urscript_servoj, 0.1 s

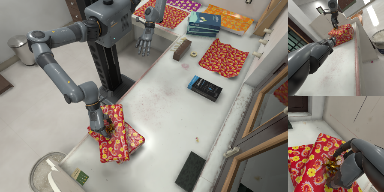R joints 84 117 -97 92 -93 45 -116, 522 -576 1000, 25 18 -95, 53 -85 -2, 37, tips 17 10 124, 27 84 125, 6 44 71, -13 40 64. L joints 141 71 -140 144 -14 -5 127, 356 -39 1037, 9 -23 -97, -42 87 -25, 28, tips 58 -103 74, 33 -143 96, 6 -153 101, -22 -144 97. Torso joints 613. Camera 837 -724 1759, -32 45 -84, 81 58 0
servoj([1.4622, 2.0347, -1.6969, 1.6052, -1.6300, 0.7783, -2.0300]) # right
rq_move(157) # right
set_thumb([0.017, 0.010, 0.124]) # right
set_index([0.027, 0.084, 0.125]) # right
set_middle([0.006, 0.044, 0.071]) # right
set_ring([-0.013, 0.040, 0.064]) # right
servoj([2.4539, 1.2322, -2.4517, 2.5098, -0.2367, -0.0947, 2.2195]) # left
rq_move(180) # left
set_thumb([0.058, -0.103, 0.074]) # left
set_index([0.033, -0.143, 0.096]) # left
set_middle([0.006, -0.153, 0.101]) # left
set_ring([-0.022, -0.144, 0.097]) # left
set_torso([0.613])

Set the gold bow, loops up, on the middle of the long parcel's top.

servoj([1.4624, 2.0352, -1.6968, 1.6064, -1.6328, 0.7776, -2.0277]) # right
rq_move(152) # right
set_thumb([0.017, 0.009, 0.124]) # right
set_index([0.027, 0.085, 0.125]) # right
set_middle([0.006, 0.044, 0.072]) # right
rq_move(179) # left
set_index([0.034, -0.142, 0.097]) # left
